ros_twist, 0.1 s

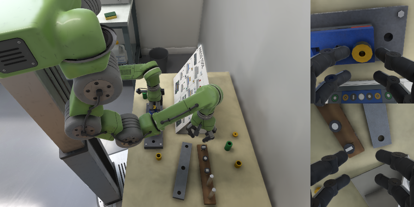R 409 -220 151, 0 0 -100, -69 73 0, 35, tips 18 -26 146, 18 25 146, -18 25 146, -18 -26 147. L 299 46 81, 6 -3 -100, 44 90 0, 32, tips 18 24 147, 18 -24 146, -18 -23 146, -18 24 147. Base. Camera 113 -603 927, 17 62 -77, 94 -32 -5

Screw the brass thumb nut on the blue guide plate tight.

right_twist: {linear: {x: 0.000, y: 0.000, z: 0.000}, angular: {x: 0.00, y: 0.00, z: 0.00}}
right_gripper: {position: 0.034}
right_thumb: {thumb_x: 0.000, thumb_y: 0.000, thumb_z: 0.000}
right_index: {index_x: 0.000, index_y: 0.000, index_z: 0.000}
right_middle: {middle_x: 0.000, middle_y: 0.000, middle_z: 0.000}
right_ring: {ring_x: 0.000, ring_y: 0.000, ring_z: 0.000}
left_twist: {linear: {x: 0.002, y: 0.036, z: -0.001}, angular: {x: 0.01, y: 0.01, z: 2.20}}
left_gripper: {position: 0.032}
left_thumb: {thumb_x: 0.000, thumb_y: 0.000, thumb_z: 0.000}
left_index: {index_x: 0.000, index_y: 0.000, index_z: 0.000}
left_middle: {middle_x: 0.000, middle_y: 0.000, middle_z: 0.000}
left_ring: {ring_x: 0.000, ring_y: 0.000, ring_z: 0.000}
cmd_vel: {linear: {x: 0.000, y: 0.000}, angular: {z: 0.00}}
